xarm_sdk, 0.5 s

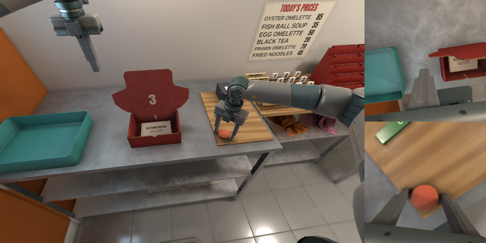R 580 -273 848, 0 0 -100, -71 -71 0, 72. L 722 240 1149, 0 0 -100, -1 -100 0, 0. Base. Head -7 46. Camera 136 -11 1428, 69 -9 -72, -13 -99 0
right.set_servo_cartesian([580.5, -272.6, 848.0, -179.8, 0.1, -45.0])
right.set_gripper_position(480)
left.set_servo_cartesian([722.5, 240.3, 1148.8, -179.8, 0.0, -0.4])
left.set_gripper_position(0)
base.move(0.0, 0.0, 0.0)
head.move(-7.4, 45.9)

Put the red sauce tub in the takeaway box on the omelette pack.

right.set_servo_cartesian([580.4, -272.9, 847.9, -179.9, 0.2, -45.0])
right.set_gripper_position(429)
left.set_servo_cartesian([722.6, 240.3, 1148.6, -179.8, 0.1, -0.4])
left.set_gripper_position(2)
base.move(-0.1, 0.0, 0.0)
